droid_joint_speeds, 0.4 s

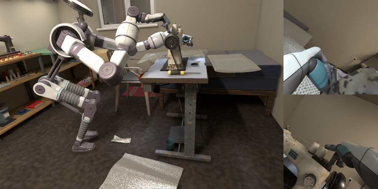R joints 93 44 -24 124 25 -89 41, 811 -273 1033, 57 -6 -82, 82 -8 57, 0, tips 75 104 111, 25 68 156, 8 55 93. L joints 105 8 -13 45 70 -70 28, 1068 34 875, -17 -91 -38, -98 10 19, 0, tips 30 -55 100, 26 -61 154, 8 -54 93. Torso joints 215. Base. Camera 529 -1598 1132, 5 92 -39, 99 -9 -8

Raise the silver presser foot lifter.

[0.00, 0.02, 0.02, 0.02, 0.02, -0.02, 0.00, 1.00, 0.006, 0.004, 0.003, -0.002, -0.013, -0.004, 0.000, 0.000, 0.000, 0.01, 0.01, 0.01, -0.02, 0.01, -0.01, -0.02, 1.00, 0.000, 0.000, 0.000, 0.000, 0.003, -0.001, 0.000, 0.000, 0.000, 0.000, 0.000, 0.000, -0.002]
